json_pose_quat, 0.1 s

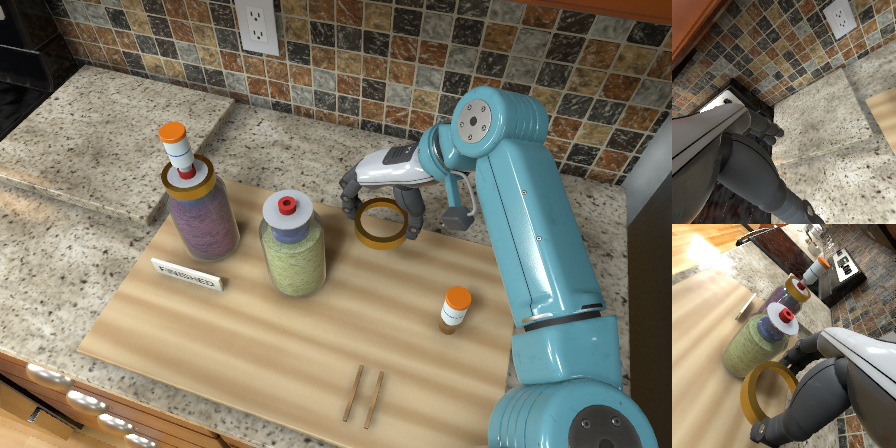R 503 -421 186, 0 0 -100, 56 83 0, 67, tips 15 4 125, 24 87 126, 6 86 125. L 549 101 325, 0 0 -100, -100 0 0, 96, tips 15 12 123, 21 -106 124, 4 -106 125. Camera 111 -337 702, 60 -4 -80, -8 -100 -1
{"right": {"position": [0.503, -0.421, 0.186], "rotation": [0.002, 0.293, 0.956, -0.001], "gripper": 0.067, "thumb": [0.015, 0.004, 0.125], "index": [0.024, 0.087, 0.126], "middle": [0.006, 0.086, 0.125]}, "left": {"position": [0.549, 0.101, 0.325], "rotation": [0.000, 0.707, -0.707, 0.000], "gripper": 0.096, "thumb": [0.015, 0.012, 0.123], "index": [0.021, -0.106, 0.124], "middle": [0.004, -0.106, 0.125]}}

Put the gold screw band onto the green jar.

{"right": {"position": [0.512, -0.384, 0.221], "rotation": [-0.002, 0.334, 0.942, 0.001], "gripper": 0.052, "thumb": [0.017, 0.027, 0.123], "index": [0.023, 0.074, 0.124], "middle": [0.006, 0.076, 0.123]}}
